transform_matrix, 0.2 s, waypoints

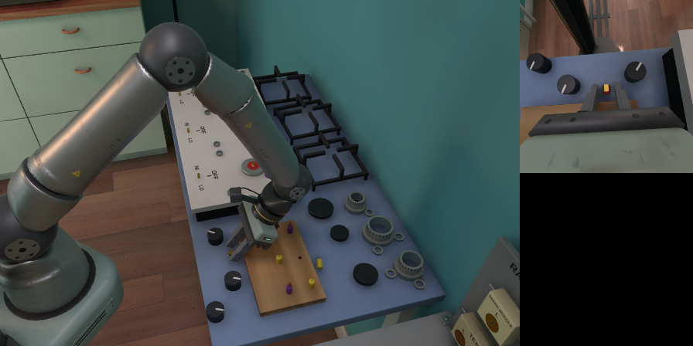R 320 -232 23, -40 42 -82, 72 69 0, 29. Base. Camera -192 -582 854, 63 35 -69, 48 -88 0
matrix: -0.562 0.725 -0.398 0.320 0.593 0.689 0.417 -0.232 0.577 -0.002 -0.817 0.023; gripper: 0.029
base: 0.000 0.000 0.000

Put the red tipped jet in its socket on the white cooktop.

matrix: -0.563 0.725 -0.397 0.320 0.594 0.689 0.416 -0.232 0.575 -0.002 -0.818 0.017
